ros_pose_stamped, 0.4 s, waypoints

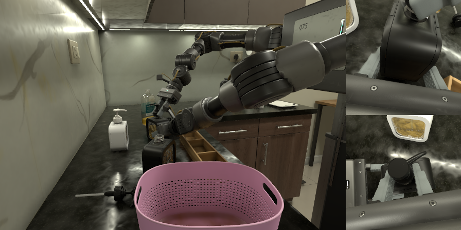R 627 -253 130, 59 32 -74, 48 -88 0, 33. L 614 -225 46, 41 -80 -44, -89 -45 0, 64. Camera 651 586 331, -11 -96 -25, -99 12 -3
right_pose: {position: {x: 0.6266, y: -0.2526, z: 0.1305}, orientation: {x: -0.904, y: -0.231, z: -0.349, w: 0.088}}
right_gripper: {position: 0.0334}
left_pose: {position: {x: 0.6137, y: -0.2249, z: 0.0460}, orientation: {x: 0.723, y: -0.443, z: 0.451, w: 0.278}}
left_gripper: {position: 0.0636}

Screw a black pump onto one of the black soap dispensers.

right_pose: {position: {x: 0.6269, y: -0.2519, z: 0.1292}, orientation: {x: -0.903, y: -0.231, z: -0.352, w: 0.090}}
right_gripper: {position: 0.0734}
left_pose: {position: {x: 0.6142, y: -0.2247, z: 0.0457}, orientation: {x: 0.724, y: -0.442, z: 0.451, w: 0.279}}
left_gripper: {position: 0.0537}
